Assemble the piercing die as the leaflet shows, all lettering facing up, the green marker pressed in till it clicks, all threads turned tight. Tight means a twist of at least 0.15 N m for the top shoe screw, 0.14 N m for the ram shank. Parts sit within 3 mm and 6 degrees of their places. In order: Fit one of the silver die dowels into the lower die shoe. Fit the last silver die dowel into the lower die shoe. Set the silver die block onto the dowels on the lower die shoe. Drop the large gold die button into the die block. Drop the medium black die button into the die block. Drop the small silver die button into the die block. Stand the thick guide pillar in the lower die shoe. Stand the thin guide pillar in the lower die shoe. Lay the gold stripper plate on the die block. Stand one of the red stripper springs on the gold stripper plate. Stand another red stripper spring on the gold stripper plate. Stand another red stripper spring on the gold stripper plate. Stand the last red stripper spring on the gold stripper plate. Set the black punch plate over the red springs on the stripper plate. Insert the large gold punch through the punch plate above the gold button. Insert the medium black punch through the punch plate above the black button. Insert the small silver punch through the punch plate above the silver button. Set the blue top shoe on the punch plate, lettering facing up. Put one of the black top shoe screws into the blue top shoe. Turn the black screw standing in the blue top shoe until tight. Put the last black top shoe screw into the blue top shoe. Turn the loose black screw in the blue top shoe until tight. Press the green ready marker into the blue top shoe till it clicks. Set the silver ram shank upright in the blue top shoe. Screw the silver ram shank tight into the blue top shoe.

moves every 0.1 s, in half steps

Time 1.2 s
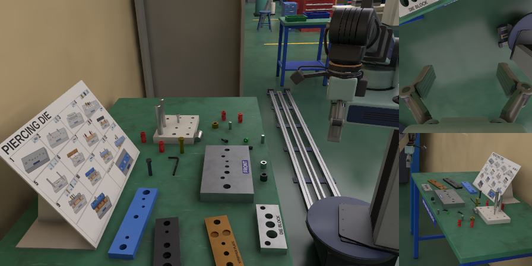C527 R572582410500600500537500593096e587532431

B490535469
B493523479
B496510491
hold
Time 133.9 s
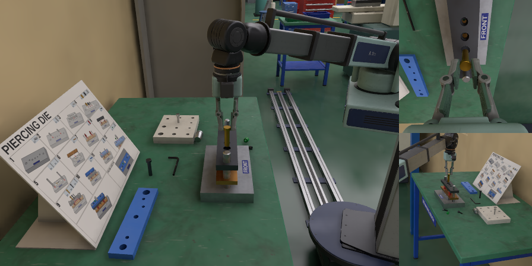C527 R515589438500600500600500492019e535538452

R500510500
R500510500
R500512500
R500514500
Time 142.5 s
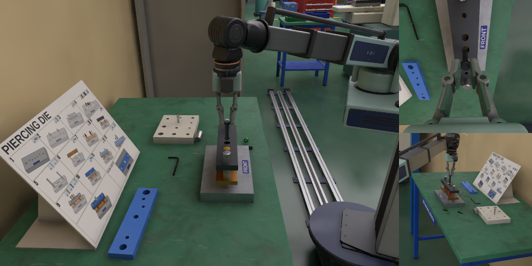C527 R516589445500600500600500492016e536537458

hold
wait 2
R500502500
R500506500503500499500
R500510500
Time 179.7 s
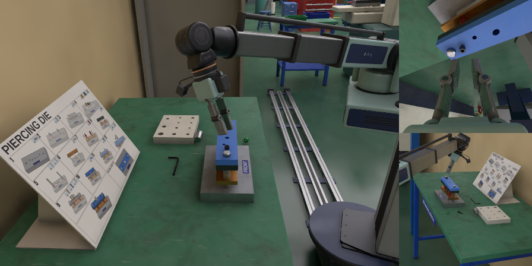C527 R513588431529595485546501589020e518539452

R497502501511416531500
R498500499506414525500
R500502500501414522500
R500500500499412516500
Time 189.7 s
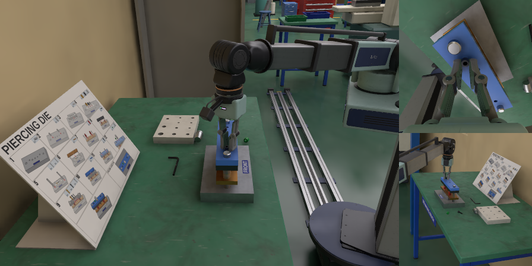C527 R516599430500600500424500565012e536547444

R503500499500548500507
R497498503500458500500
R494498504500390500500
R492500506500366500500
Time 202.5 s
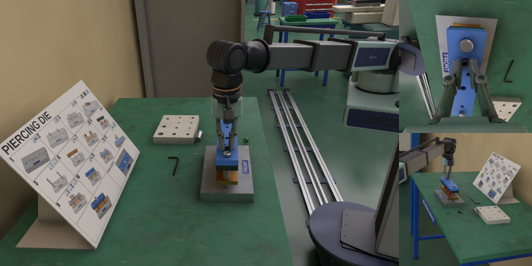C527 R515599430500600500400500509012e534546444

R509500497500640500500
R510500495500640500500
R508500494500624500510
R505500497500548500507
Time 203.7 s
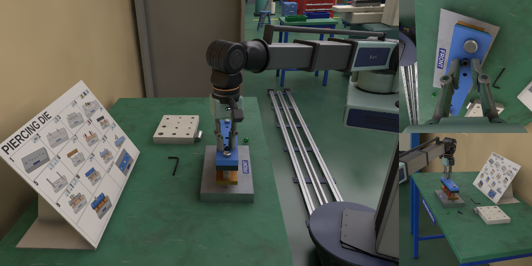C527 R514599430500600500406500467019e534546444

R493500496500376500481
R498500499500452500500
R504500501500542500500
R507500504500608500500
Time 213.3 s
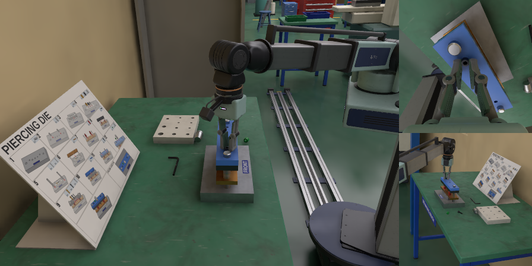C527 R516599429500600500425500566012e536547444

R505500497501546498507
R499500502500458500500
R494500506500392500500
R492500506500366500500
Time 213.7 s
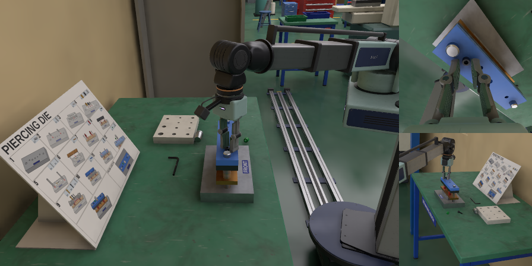C527 R516599429500600500424500565019e536547444

R491500503500360500500
R489500501500360500500
R490500499500360500500
R490500499500360500500
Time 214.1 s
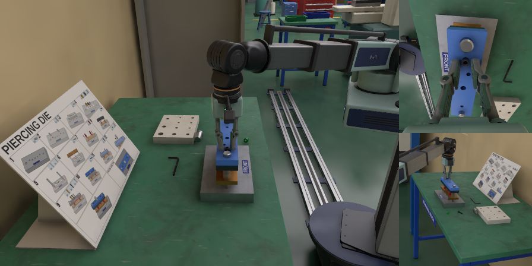C527 R515599430500600500400500497019e534547444

R493500496500360500500
R493500496500376500481
R499500497500452500500
R501500503500542500500
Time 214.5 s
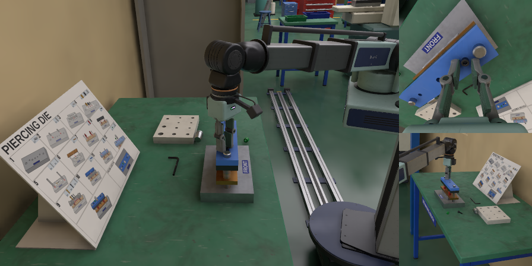C527 R513599429500600500432500427019e533547444

R507500504500608500500
R509500505500634500500
R509500503500640500500
R498500499500462500500
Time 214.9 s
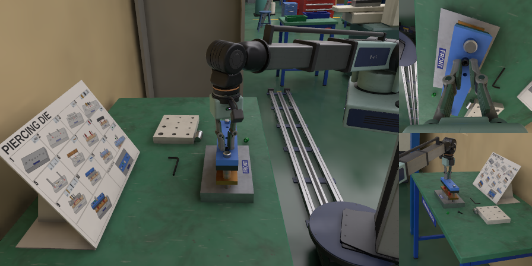C527 R514599430500600500401500487012e534546444

hold
hold
hold
hold
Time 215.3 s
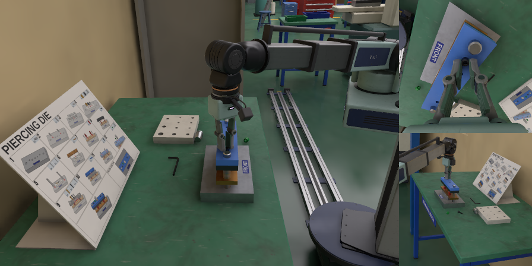C527 R514599430500600500412500452012e533546444

R500500500500508500500
R502500501500518500500
R504500501500538500500
R504500501500550500500
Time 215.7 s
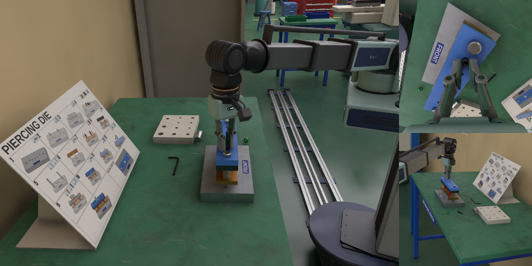C527 R514599430500600500409500459012e534546444

R504502501500550500500
R504502501500538500500
R502502501500528500500
R502502501500524500500
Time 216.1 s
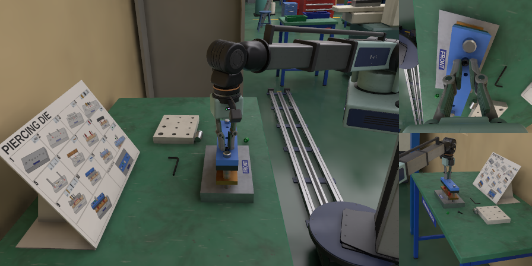C527 R514599430500600500401500483012e534546444

R502502501500522500500
R502502501500524500500
R504502499500536500500
R504502499501552498500
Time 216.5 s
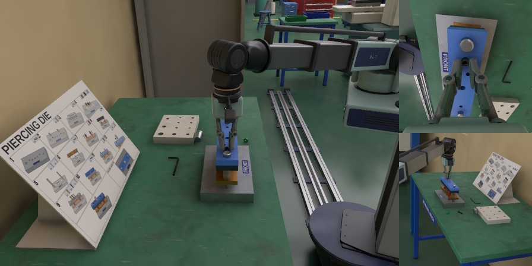C527 R515599430500600500400500499012e535546445

R504502499501562498500
R506502500501566498500
R507502498500566500500
R507502498500566500500
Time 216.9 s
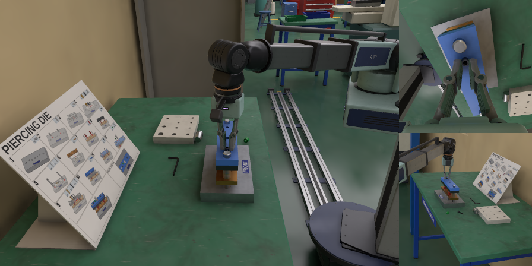C527 R515599430500600500407500536011e535546444

R505502497500568500500
R500500500500490500500
R498500499500466500500
hold
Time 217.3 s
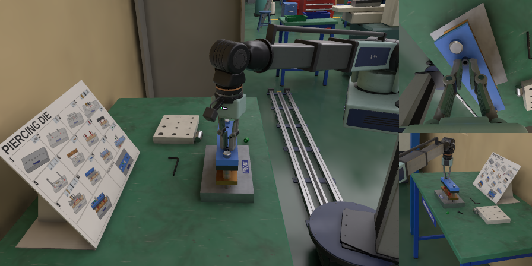C527 R515599430499600500410499544011e536546444

hold
hold
R500500500500500500510
R501500498500500500509
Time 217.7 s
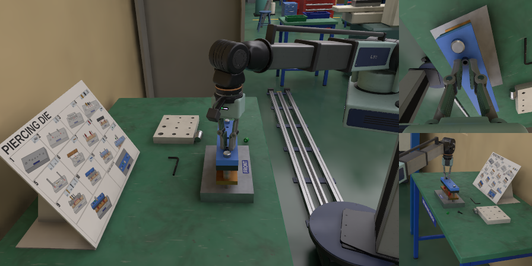C527 R515599430499600500408499540013e536546444

hold
hold
R499494502
R499472502
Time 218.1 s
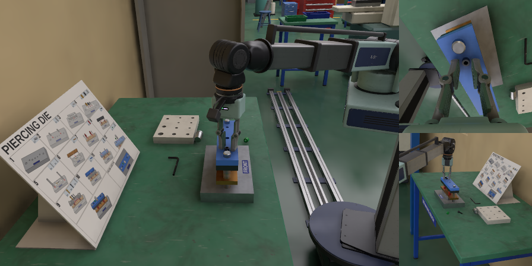C527 R516599429499600500408499540020e536546444

R501446504500504500500
R502424520498520499500
R503422541496540501503
R504446565495562503500
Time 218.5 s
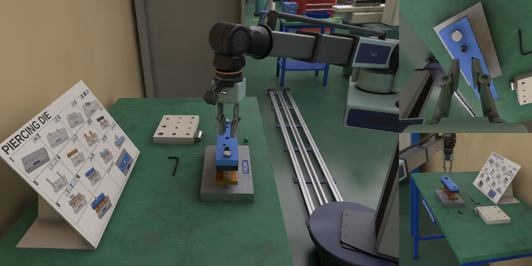C527 R516588432499600499413500549020e536537447

R506478578495578503500
R505504586497586503500
R506514589496588505500
R506516590498590506500
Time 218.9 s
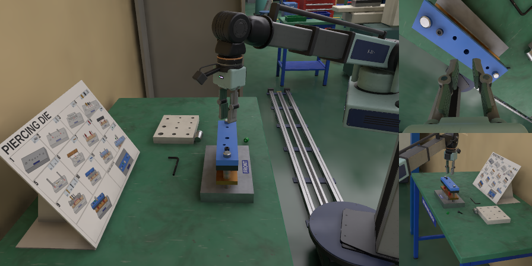C527 R516586446496600497446500584023e539535461

R506516589497590508500
R506516589497590508503
R506516589499588508500
R507516591500588506500
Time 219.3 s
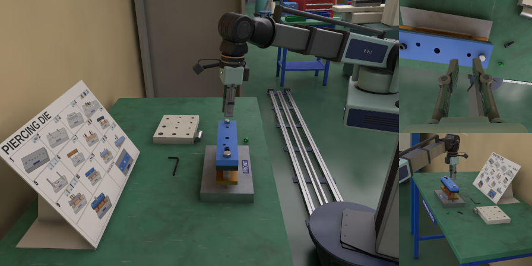C527 R518589462491600499496500600026e544538474

R506516590502588507500
R506516590503590505500
R506516589504590506500
R506520589504590506500
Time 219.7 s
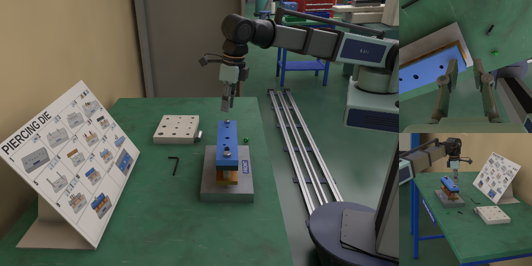C527 R519592478489599506548500588026e547541485

R507532587504586506503
R507560574505572504500
R506592557505556504500
R504616533504532501500
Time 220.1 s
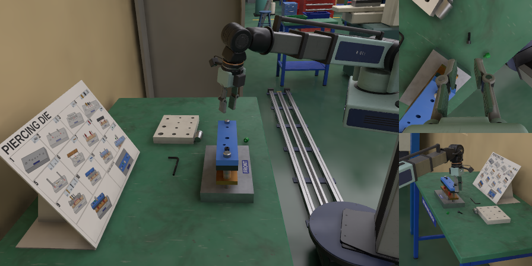C527 R520601491491599514582500558029e548549493

R501622515
R499604504500504500500
R500580500
R501544498
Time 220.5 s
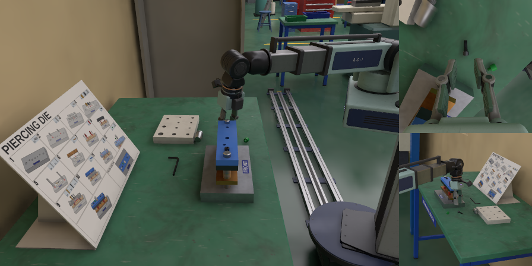C527 R520620493491598515585500552029e548565494

hold
R500504500
hold
hold
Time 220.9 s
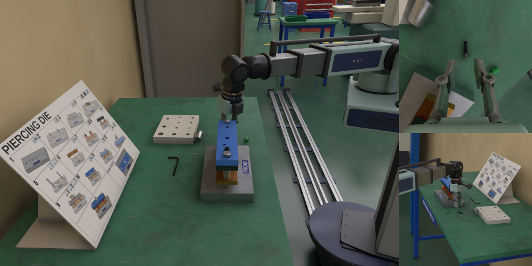C527 R520622493491599515585500552029e548567494

R500522500500500500495
R500540500
R502552501
R499546502
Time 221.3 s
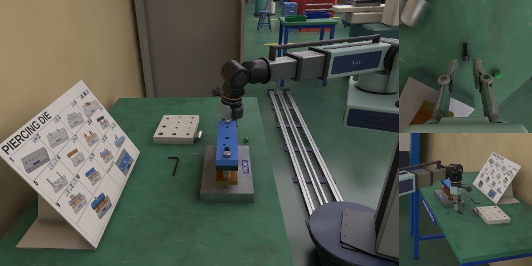C527 R520627493491599515585500552024e548572494

R500530500
R500514500
hold
hold
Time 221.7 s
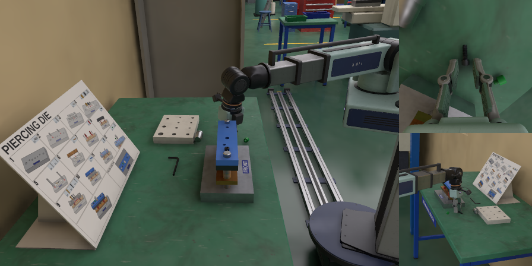C527 R520631493491598515585500552024e548575494

hold
R500500500500500500483
hold
hold
hold
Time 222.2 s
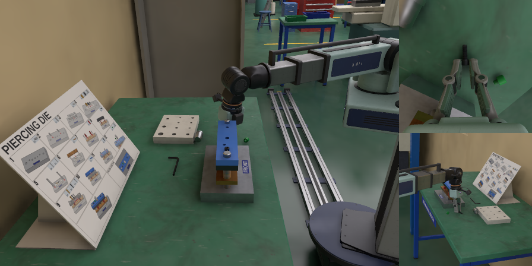C527 R520631493491598515585500552012e548575494

R500496500
R500476500
R500450500
R500416500
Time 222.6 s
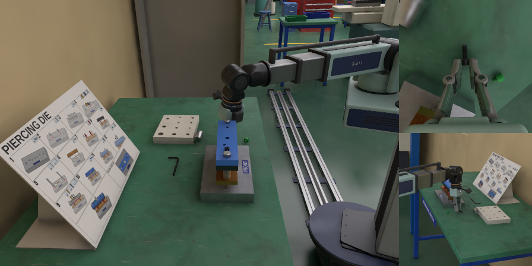C527 R520628493491599515585500552012e548572494

R500390500
R500374500
R500370500498502499500
R497376489486502491500
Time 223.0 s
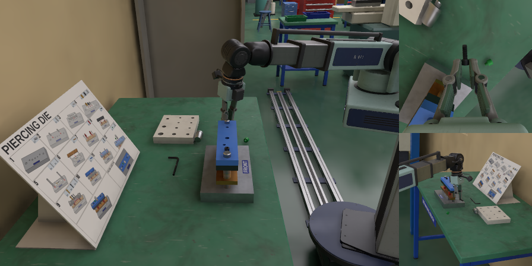C527 R520608493491599514585500552012e548555494

R497386476472502482500
R495412458453504471500
R494438447437504462500
R492464441427506459500
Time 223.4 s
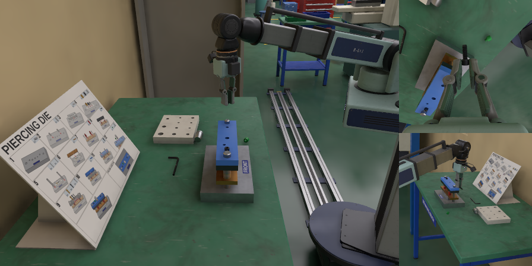C527 R520591487505600491587500550012e540540500

R491476440424506458500
R491482438424506458500
R491482438422506457500
R491484438421506459500
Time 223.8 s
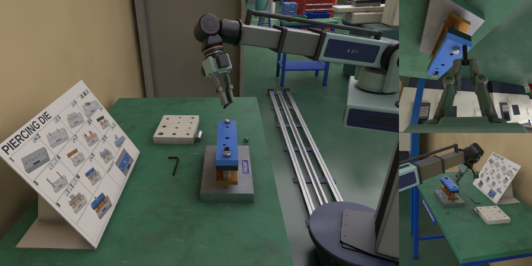C527 R518587477527582449588500547012e527545511

R489486439421506459500
R490496442422506461500
R490508448428506463500
R493528464449504475500
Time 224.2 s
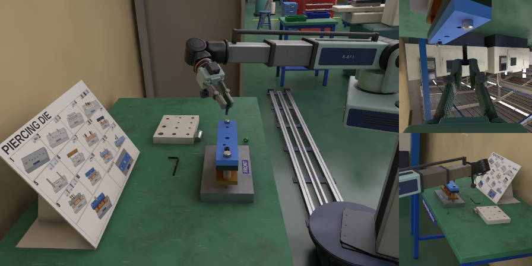C527 R517586466540543419590500544012e519563517

R496540482473504487500
R498534493
R500520500
hold
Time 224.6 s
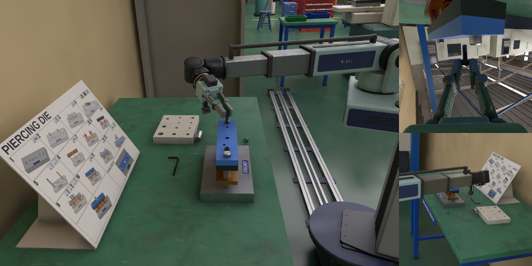C527 R516591464541530414590500543012e518574517

hold
hold
hold
R500504500
R500508500
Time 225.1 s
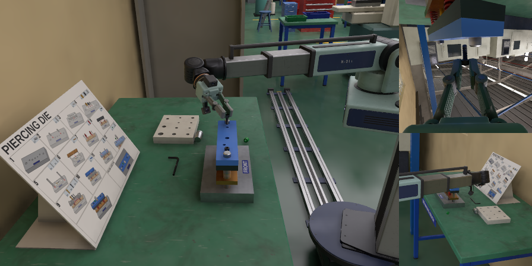C527 R516592464541531414590500543012e518574517

R500512500
R500512500
R500512500
R500512500
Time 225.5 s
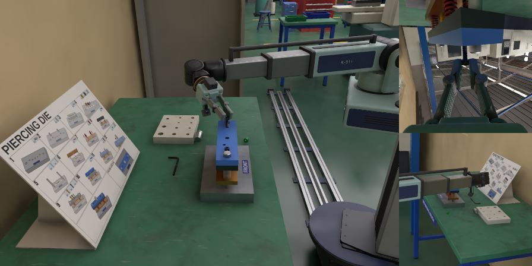C527 R516594464541531414590500543012e518576517

R500512500
R500512500
R500512500
R500514500
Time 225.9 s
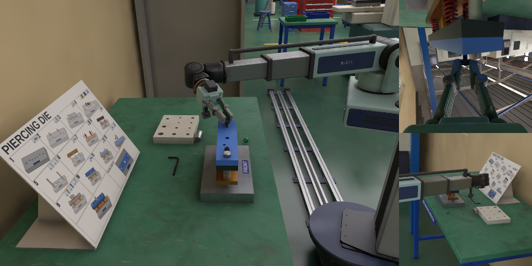C527 R516596464541531414590500543012e518578517

R500514500
R500512500
R500508500
hold
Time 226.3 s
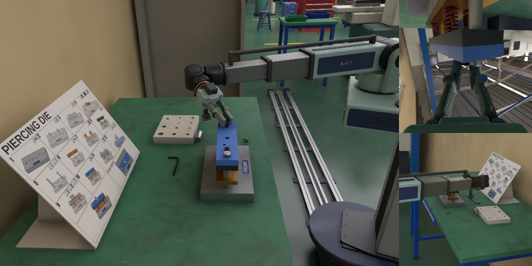C527 R516598464541531414590500543012e518580517

hold
hold
R500500500500500500510
R500500500500500500508
hold
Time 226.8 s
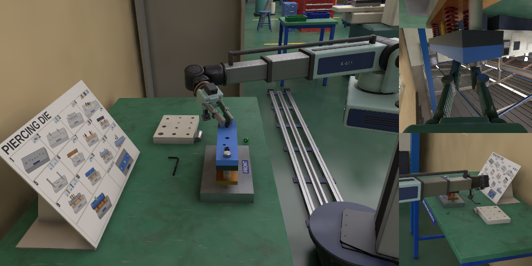C527 R516598464541531414590500543022e518580517

hold
R500496500
R500476500
R500452500502498501500
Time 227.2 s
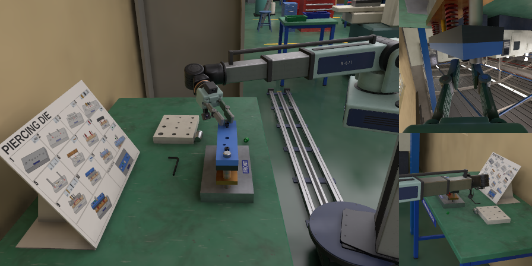C527 R516596464541531414590500543020e518579517

R503440499520492511500
R503442497541484522500
R504462495561478533500
R503480497567476539500
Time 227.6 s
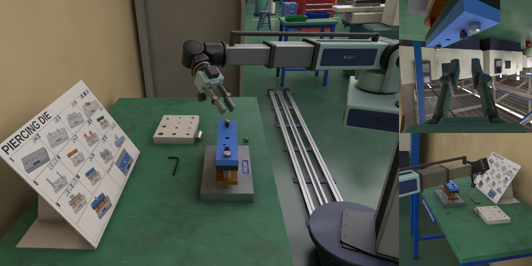C527 R517587464542556429586500551020e517561511

R503496499568472544500
R503502499564468547500
R503504499557456549500
R503504499548444546500
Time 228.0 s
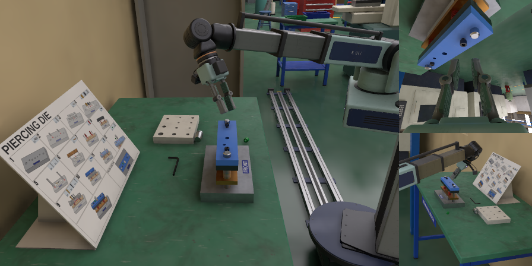C527 R517588463533587464573501569020e521544494

R503504499537434542500
R503502499526426536500
R503502499517422531500
R501502498512418527500
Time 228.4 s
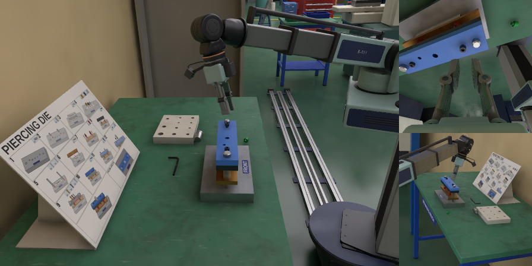C527 R518588463522597491536501593020e526539480

R501502498507416523500
R501502498504414520500
R501500498501414517500
R501500498498412512500
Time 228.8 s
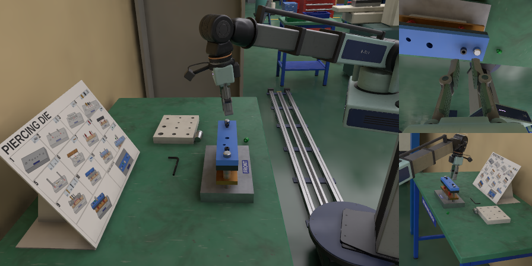C527 R518588463512599502486500599020e532538473

R501500496497412509500
R501502496497412508500
R501502496496412507500
R501502498496412505500
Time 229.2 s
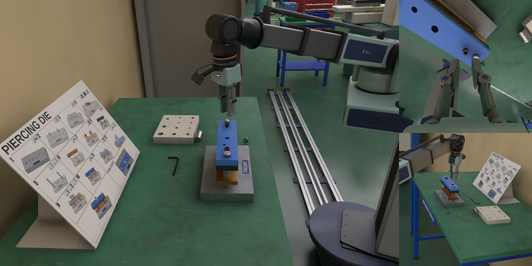C527 R518589462506600504438500578020e535538471

R501500498497412503500
R501500496497412503500
R501502496497412501500
R501502496497412501500
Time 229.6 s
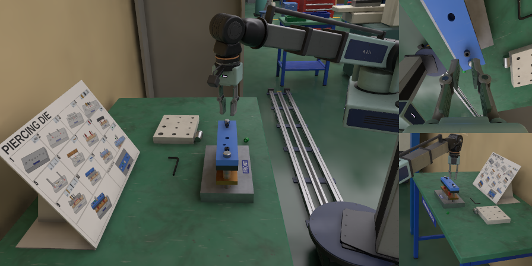C527 R518589462502600505407500536020e538538471

R501504496497412501500
R503504497496412501500
R503504497496412501500
R501506496496412499500
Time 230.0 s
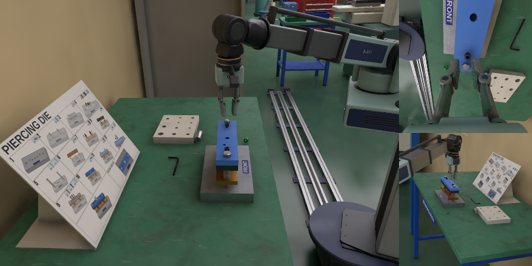C527 R518589461499600503401500484020e540538471

R501508496496412499500
R501512496496412499500
R503520499496414499500
R503528499498420499500
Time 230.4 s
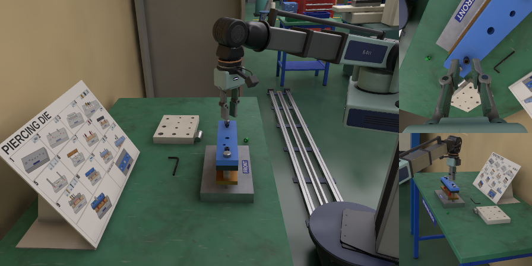C527 R519592461500600500423500437020e540540472

R501542498498444499500
R501550498
R500540500
hold
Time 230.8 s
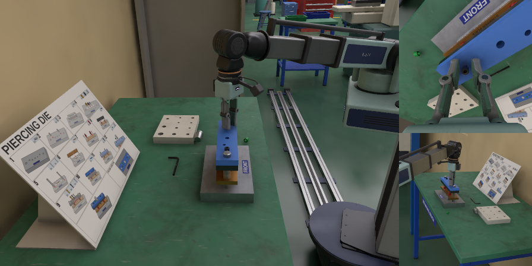C527 R519599460500600500436500424020e540546472

R500506500
hold
hold
R499500497500546500480
R497498497501592498500
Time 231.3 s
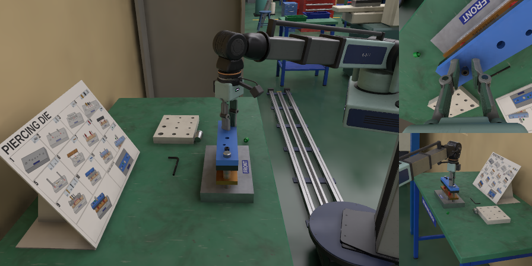C527 R519599460500600500431500427020e540547472

R493500496501626498500
R491500497500634500500
R490500499502638501500
R491500501500638500500
